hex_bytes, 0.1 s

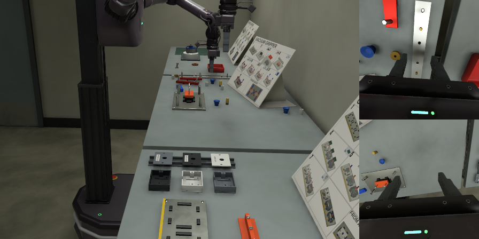R 179 234 1390, 0 100 0, -12 0 -99, 79. L 194 485 2100, 0 100 -1, 4 1 100, 50. Base. Camera 1390, 1 36 93, 100 -2 0

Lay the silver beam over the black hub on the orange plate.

8008008008008008004817F97FD87F8008008008C3800800800
